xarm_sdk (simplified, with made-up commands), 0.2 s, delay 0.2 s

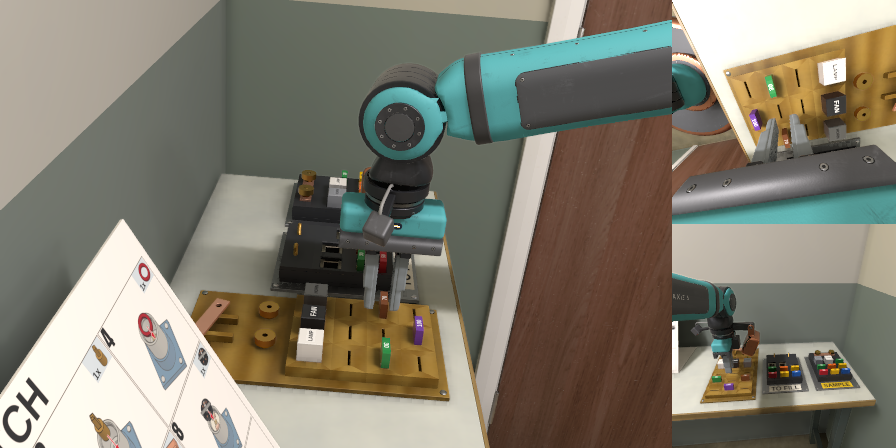R 441 -207 75, 0 -1 -100, 95 -31 0, 18. Camera 710 424 521, -27 -84 -46, -96 27 7
arm.set_servo_cartesian([441.0, -206.8, 75.4, 180.0, 0.7, 71.8])
arm.set_gripper_position(138)

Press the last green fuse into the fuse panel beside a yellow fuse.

arm.set_servo_cartesian([448.2, -160.1, 75.6, 180.0, 0.2, 71.9])
